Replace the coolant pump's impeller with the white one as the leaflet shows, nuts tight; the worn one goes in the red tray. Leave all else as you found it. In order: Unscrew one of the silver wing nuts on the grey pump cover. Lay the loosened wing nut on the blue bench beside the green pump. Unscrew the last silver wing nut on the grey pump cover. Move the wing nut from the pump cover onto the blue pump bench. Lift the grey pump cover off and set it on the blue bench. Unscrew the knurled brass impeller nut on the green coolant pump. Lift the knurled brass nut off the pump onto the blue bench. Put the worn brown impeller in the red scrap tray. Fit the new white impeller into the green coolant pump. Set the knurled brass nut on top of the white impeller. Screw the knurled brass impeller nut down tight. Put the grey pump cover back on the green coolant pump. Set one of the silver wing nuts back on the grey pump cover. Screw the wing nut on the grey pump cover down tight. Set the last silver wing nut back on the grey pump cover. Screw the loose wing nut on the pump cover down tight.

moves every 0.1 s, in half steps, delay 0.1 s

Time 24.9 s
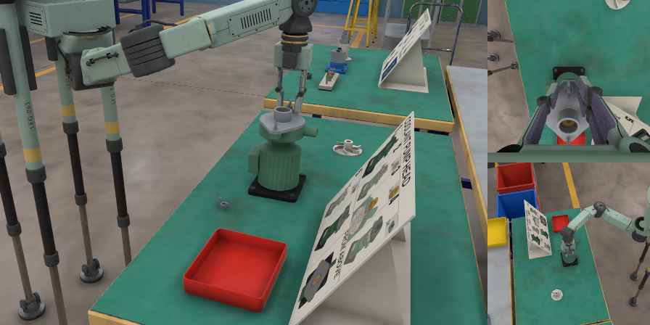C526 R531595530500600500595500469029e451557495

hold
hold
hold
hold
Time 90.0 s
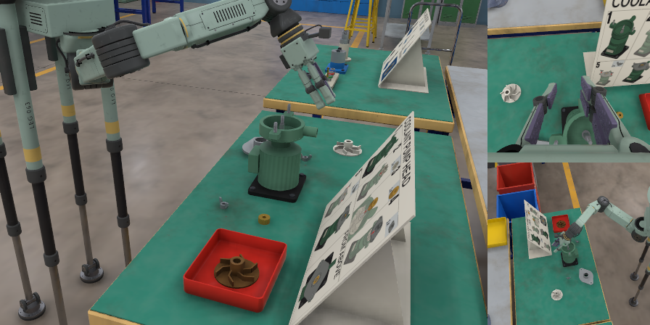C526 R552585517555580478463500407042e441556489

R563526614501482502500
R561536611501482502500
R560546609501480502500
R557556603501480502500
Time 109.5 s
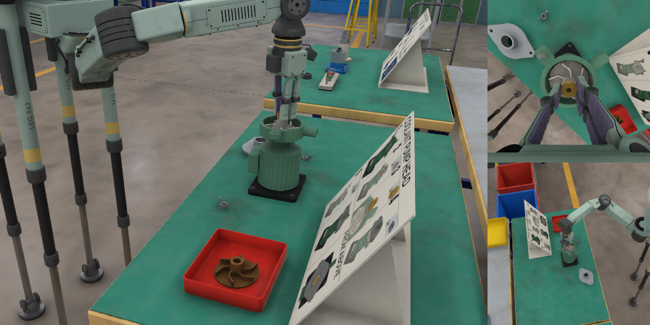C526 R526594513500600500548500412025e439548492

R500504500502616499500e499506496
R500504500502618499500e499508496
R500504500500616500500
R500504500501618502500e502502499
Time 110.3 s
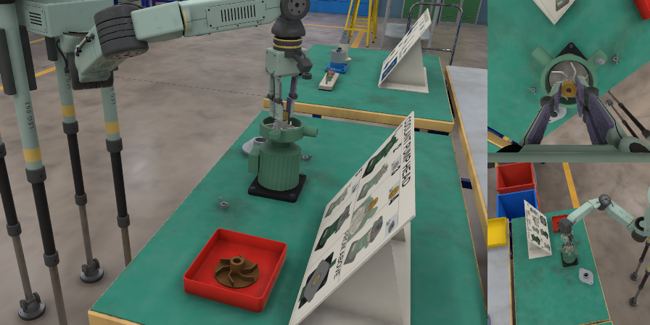C526 R526594513501600500408500461025e439548492

R500504500503618500500e502508496
R500504500502618499500e500506497
R500504500500616500500
R500504500500606500500
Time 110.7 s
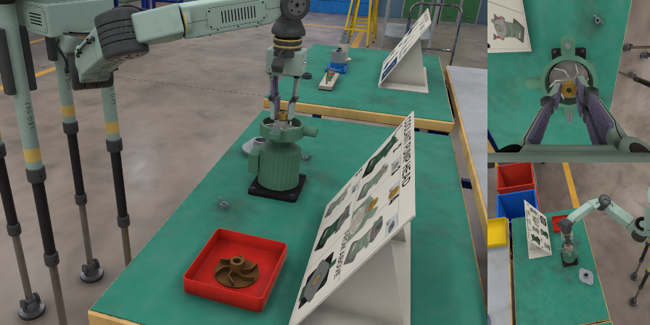C526 R526595513500600500410501543025e439549491

R500504500500568500500
hold
hold
hold
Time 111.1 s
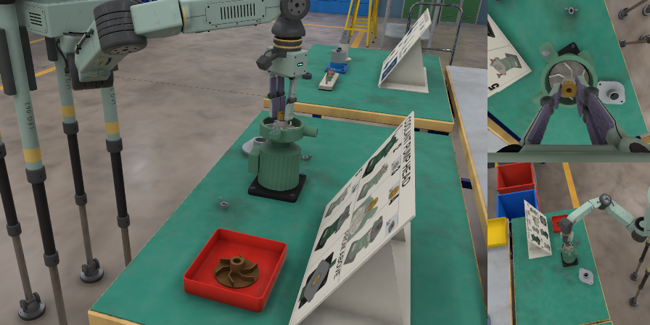C526 R526595513500600500434500575025e438545493

R500500500
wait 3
R500502500500490500510
R500504500500472500500
R500504500500438500500
R500502500500404500500
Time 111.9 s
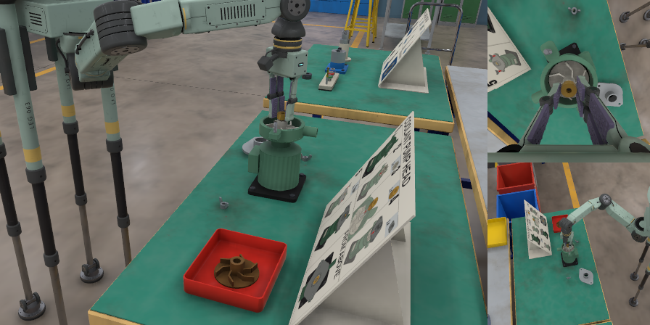C526 R526595513500600500428501569030e438546492

R500500500500388500500
R500500500500388500500
R500500500500388500500
R500500500500384500500
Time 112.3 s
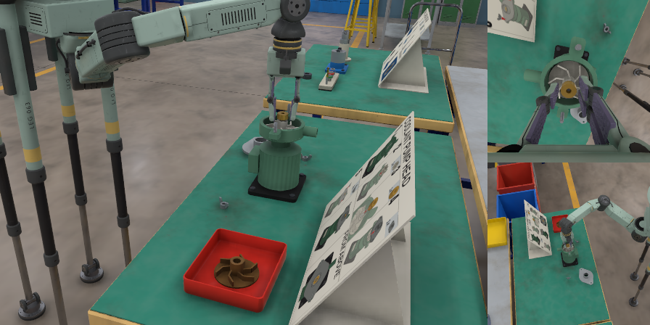C526 R526595513501600500400501502035e439551490

R500500500500386500500
R500500500498386501500
R500500500498386501500
R501500502500384500500
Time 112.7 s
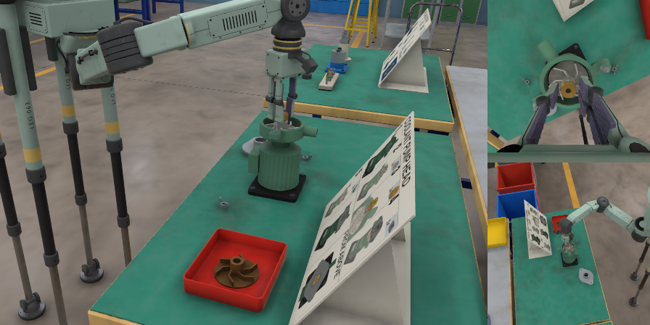C526 R526595513500600500432500427035e441555489

R500500500500386500500
R500500500500384500500e499504498
R500500500500386500500
R500498500500386500500
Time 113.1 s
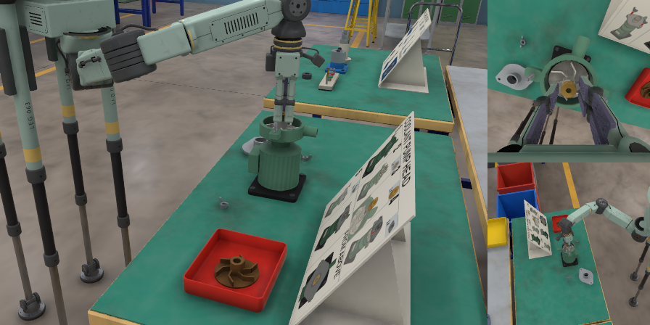C526 R526595513500600500509500400035e442558489

R500500500500386500500e502506499
R500500500500386500500e497488503
R500500500500384500500
R500498500500386500500
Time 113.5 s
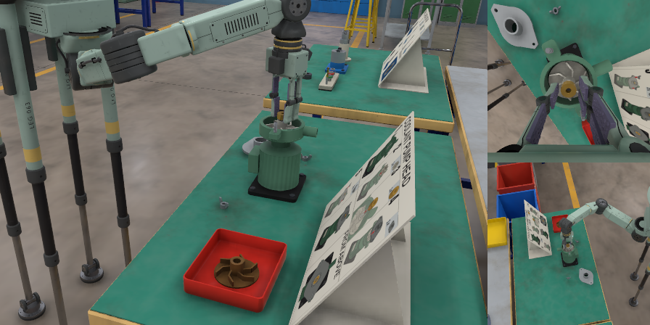C526 R526595513500600500580500440035e442558489

R500500500500386500500e500500500
R500500500500386500500e496488501
R499498498499386498500
R500500500500386500500
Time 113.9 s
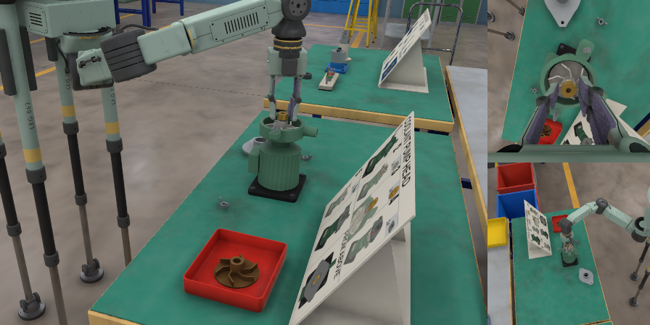C526 R526595513500600500598500519035e442558489

R500502500500386500500e498496501
R501500502500386500482
R499498498499388498500
R500500500500396500500
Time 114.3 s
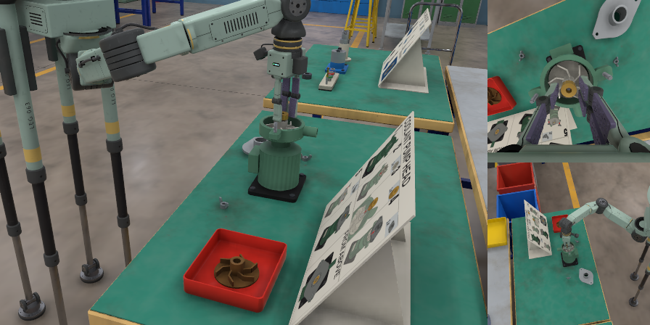C526 R526595513500600500551500586034e442558489

hold
R500500500498504501500
R500500500500560500500
R500500500500596500500
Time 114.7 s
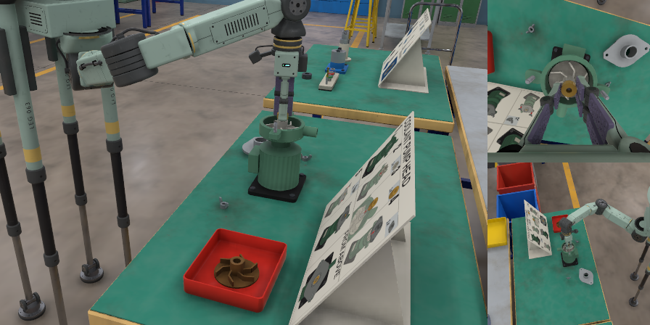C526 R526594513500600500513500599025e443560489

R500500500500612500500
R500500500500614500500
R500500500500616500500e492472506
R500500500500612500500
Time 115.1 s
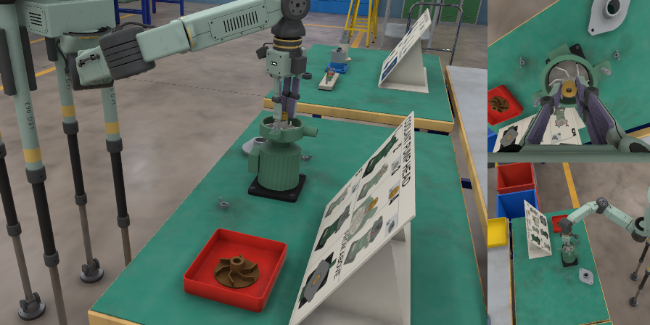C526 R526594513500600500577500563025e441557489

R500500500500614500500
R500500500500612500500
R500500500500616500500
R500500500500616500500
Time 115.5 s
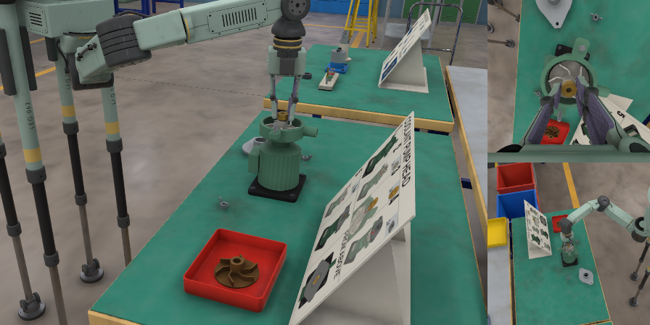C526 R526595513500600500599500486025e440551491

R502500499500616500500e497492503
R502500499500614500500
R500500500500614500500e498496501
R500500500500616500500e500506497
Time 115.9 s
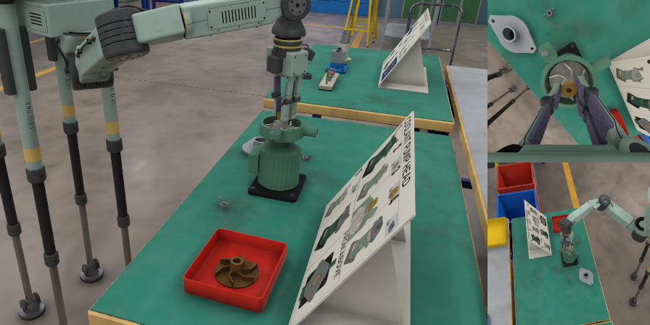C526 R526595513500600500556500417025e439548492

R500500500500616500500
R500500500500614500500e500506497
R499500498500612500500
R499500498500614500500e497498500
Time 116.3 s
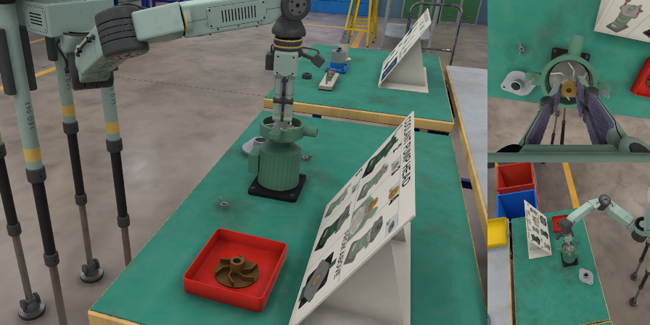C526 R526595513500600500476500403025e439549491

R499500498500612500500e500506497
R500500500500616500500
R500500500500616500500e497500500
R499500498500612500500e499504498
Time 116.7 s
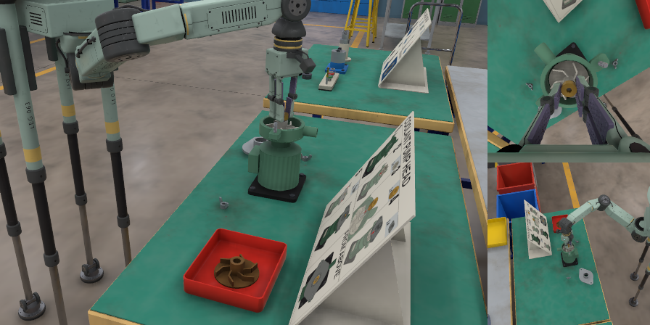C526 R526595513500600500412500453025e439548492

R499500498500612500500e499502498
R500500500500614500500e500506497
R500500500500616500500
R500500500500608500500
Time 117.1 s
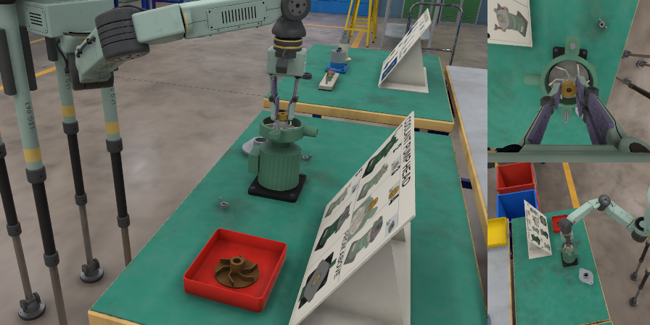C526 R526595513500600500406500533025e439549491

R500500500500568500500
R500500500500526500500
hold
hold
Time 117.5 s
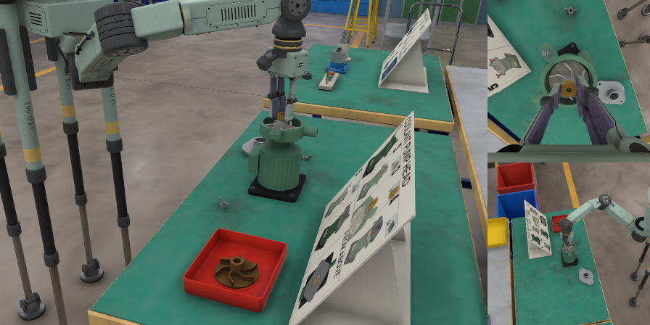C526 R526595513500600500434500576025e439546492

R500500500500488500510
R500500500500470500500
R500500500500436500500
R500500500500404500500
